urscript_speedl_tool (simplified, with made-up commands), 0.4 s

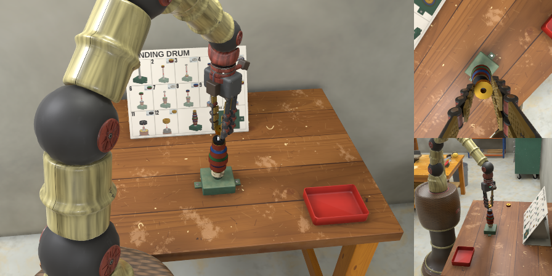R 46 750 953, 0 100 0, 74 0 -68, 31. Camera 1783, 1 64 77, 100 -1 0

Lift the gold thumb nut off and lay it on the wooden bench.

speedl(in_tool([0.104, 0.142, -0.003, 0.00, 0.00, 0.61]), a=5)
rq_move(213)
